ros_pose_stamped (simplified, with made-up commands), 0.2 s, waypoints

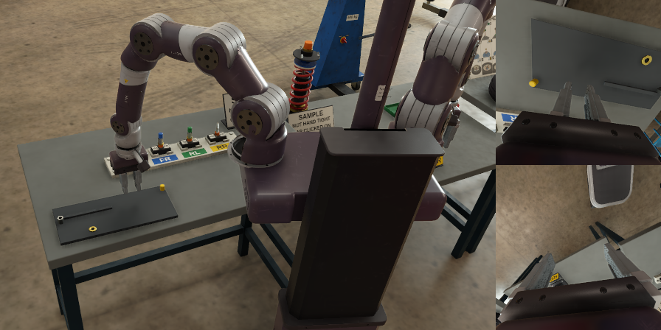R 269 -365 229, 0 0 -100, 0 100 0, 94. L 265 495 68, 0 -1 -100, -35 94 -1, 27. Base. Camera -859 378 1013, 78 -15 -60, -12 -99 9
right_pose: {position: {x: 0.2695, y: -0.3651, z: 0.2289}, orientation: {x: 0.000, y: -1.000, z: 0.000, w: 0.001}}
right_gripper: {position: 0.0940}
left_pose: {position: {x: 0.2647, y: 0.4952, z: 0.0685}, orientation: {x: -0.176, y: 0.984, z: -0.004, w: 0.000}}
left_gripper: {position: 0.0270}
base: {forward: 0.0000, left: 0.0000, turn_left: 0.000}

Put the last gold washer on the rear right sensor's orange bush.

right_pose: {position: {x: 0.2693, y: -0.3651, z: 0.2289}, orientation: {x: 0.000, y: -1.000, z: 0.000, w: 0.001}}
left_pose: {position: {x: 0.2222, y: 0.5328, z: 0.0614}, orientation: {x: -0.176, y: 0.984, z: 0.000, w: -0.002}}
base: {forward: 0.0001, left: 0.0003, turn_left: 0.000}
